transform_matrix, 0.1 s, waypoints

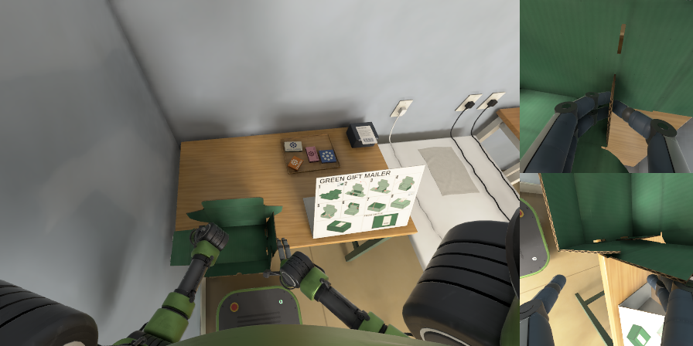R 273 -106 84, 60 6 -80, 80 -4 59, 116, tips 0 -67 145, 12 67 146, -12 66 147. L 400 161 46, 33 -12 -93, 4 99 -12, 0, tips 0 14 141, 12 0 143, -12 0 143. Base. Camera 96 -7 1023, 51 -5 -86, -10 -99 0
right matrix: -0.008 0.803 0.596 0.273 0.997 -0.037 0.062 -0.106 0.072 0.595 -0.801 0.084; gripper: 0.116; thumb: 0.000 -0.067 0.145; index: 0.012 0.067 0.146; middle: -0.012 0.066 0.147
left matrix: -0.942 0.035 0.335 0.400 -0.006 0.992 -0.122 0.161 -0.336 -0.117 -0.934 0.046; gripper: 0.000; thumb: 0.000 0.014 0.141; index: 0.012 0.000 0.143; middle: -0.012 0.000 0.143
base: 0.000 0.000 0.000

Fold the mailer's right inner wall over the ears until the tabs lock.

right matrix: 0.136 0.762 0.633 0.270 0.988 -0.155 -0.025 -0.104 0.079 0.629 -0.773 0.075; index: 0.012 0.066 0.146
left matrix: -0.950 0.035 0.311 0.395 -0.009 0.990 -0.140 0.160 -0.313 -0.136 -0.940 0.034; thumb: 0.000 -0.005 0.132; index: 0.012 0.015 0.135; middle: -0.012 0.015 0.135
